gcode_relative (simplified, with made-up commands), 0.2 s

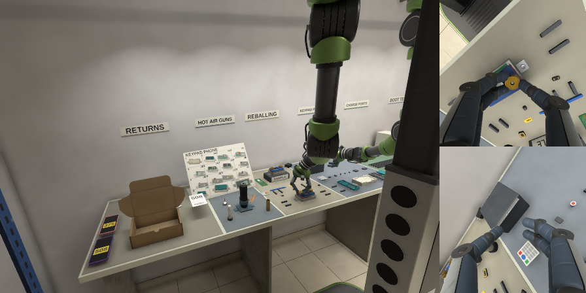R 532 -299 893, 75 -13 -65, -55 -67 -50, 32, tips 0 -25 145, 12 24 146, -12 24 146. L 383 35 832, -1 0 -100, 67 74 -1, 13, tips 0 17 144, 12 -15 146, -12 -12 145. Base. Camera -428 755 1411, 91 -30 -28, -32 -94 -7

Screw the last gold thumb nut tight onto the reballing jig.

T1 G91 G1 X0.0 Y0.0 Z0.0 A0.0 B0.0 C0.0 S32.1
T2 G91 G1 X0.8 Y0.5 Z0.4 A0.1 B-0.2 C-3.9 S0.0
